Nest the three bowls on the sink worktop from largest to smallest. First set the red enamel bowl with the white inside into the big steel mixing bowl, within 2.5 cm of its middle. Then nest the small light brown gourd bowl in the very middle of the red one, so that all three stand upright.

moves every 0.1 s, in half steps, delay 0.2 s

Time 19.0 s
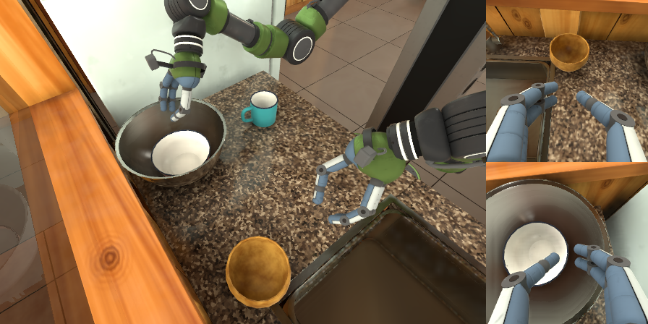C553 R453599370453586479450494586022t500480645i512519647m488519646e532594434 L531602302446575462445502583027t500523645i512478646m488478646e623618350

R616476576472526490500 L380508479496508498500
R620498578472526490500 L404512482
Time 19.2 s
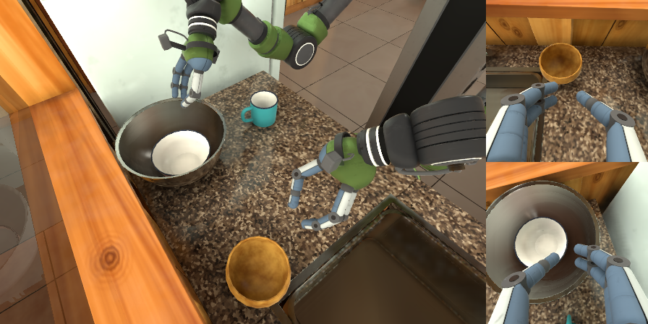C553 R461594375454585476456502590022t500480645i512519647m488519646e535600437 L520602300445575463448503585027t500523645i512478646m488478646e616613348

R618514577474526489500 L429514486497504501500
R610530570476524490500 L455514490
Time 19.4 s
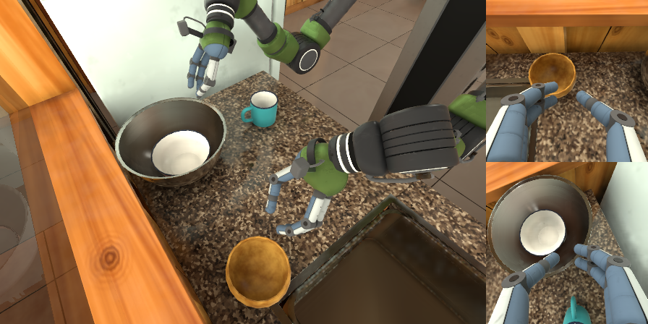C553 R470592381454584472463510592022t500480645i512519647m488519646e540607441 L510603298445575464449505586027t500523645i512478646m488478646e610607346

R597540561478520491500 L476512494
R573546547483516493500 L490508497
